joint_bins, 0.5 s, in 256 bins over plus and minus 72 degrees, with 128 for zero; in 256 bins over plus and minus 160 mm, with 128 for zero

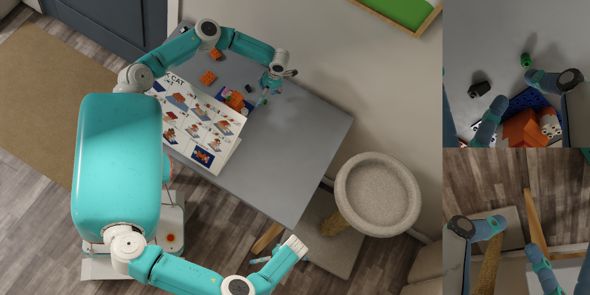R joints 91 47 -105 77 105 -62 -50, 547 -254 86, 0 -1 -100, -5 100 -1, 29, tips 0 -21 123, 96 0 109, 0 21 123, -96 0 108. L joints 67 60 -71 63 -91 78 -16, 560 434 87, 0 0 -100, 84 -55 0, 26, tips 0 20 123, 94 0 110, 0 -20 123, -92 0 112. Torso joints 391. Base. Camera 151 -514 1732, 12 38 -92, 99 -3 11

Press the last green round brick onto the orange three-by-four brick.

128 128 128 128 128 128 128 60 128 128 128 128 128 128 128 128 128 128 128 128 125 122 127 123 126 124 127 53 128 128 128 128 128 128 128 128 128 128 128 128 128 127 128 128
